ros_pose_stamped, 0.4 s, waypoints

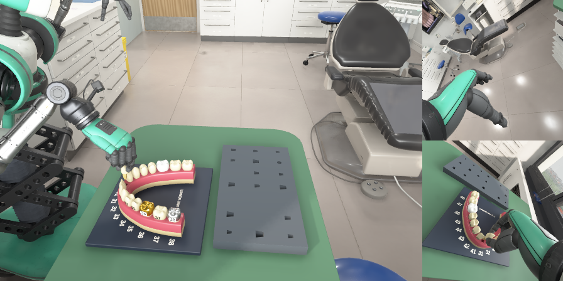R 427 -461 109, 0 -1 -100, 89 -47 1, 2, tips 15 35 124, 16 59 125, 7 45 63, -10 42 56, -22 42 51. L 408 435 279, 0 0 -100, -100 0 0, 96, tips 15 12 123, 21 -106 124, 4 -106 125, -13 -107 122, -28 -104 102. Base. Camera 510 -1103 584, 18 82 -55, 98 -22 -1
right_pose: {position: {x: 0.4269, y: -0.4613, z: 0.1085}, orientation: {x: 0.856, y: 0.517, z: -0.003, w: 0.005}}
right_gripper: {position: 0.0016}
right_thumb: {thumb_x: 0.0154, thumb_y: 0.0353, thumb_z: 0.1243}
right_index: {index_x: 0.0158, index_y: 0.0590, index_z: 0.1255}
right_middle: {middle_x: 0.0068, middle_y: 0.0448, middle_z: 0.0631}
right_ring: {ring_x: -0.0104, ring_y: 0.0425, ring_z: 0.0559}
right_little: {little_x: -0.0219, little_y: 0.0417, little_z: 0.0507}
left_pose: {position: {x: 0.4081, y: 0.4347, z: 0.2785}, orientation: {x: -0.707, y: 0.707, z: -0.002, w: 0.000}}
left_gripper: {position: 0.0960}
left_thumb: {thumb_x: 0.0150, thumb_y: 0.0120, thumb_z: 0.1231}
left_index: {index_x: 0.0211, index_y: -0.1057, index_z: 0.1242}
left_middle: {middle_x: 0.0040, middle_y: -0.1062, middle_z: 0.1253}
left_ring: {ring_x: -0.0125, ring_y: -0.1069, ring_z: 0.1215}
left_little: {little_x: -0.0282, little_y: -0.1044, little_z: 0.1022}
base: {forward: 0.0000, left: 0.0000, turn_left: 0.000}

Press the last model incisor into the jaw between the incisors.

right_pose: {position: {x: 0.4256, y: -0.4672, z: 0.1025}, orientation: {x: 0.871, y: 0.491, z: -0.005, w: 0.003}}
right_gripper: {position: 0.0000}
right_thumb: {thumb_x: 0.0185, thumb_y: 0.0525, thumb_z: 0.1182}
right_index: {index_x: 0.0186, index_y: 0.0430, index_z: 0.1186}
right_middle: {middle_x: 0.0068, middle_y: 0.0448, middle_z: 0.0630}
right_ring: {ring_x: -0.0107, ring_y: 0.0427, ring_z: 0.0556}
right_little: {little_x: -0.0215, little_y: 0.0417, little_z: 0.0506}
left_pose: {position: {x: 0.4082, y: 0.4347, z: 0.2791}, orientation: {x: -0.707, y: 0.707, z: 0.000, w: -0.001}}
base: {forward: -0.0002, left: 0.0001, turn_left: 0.000}
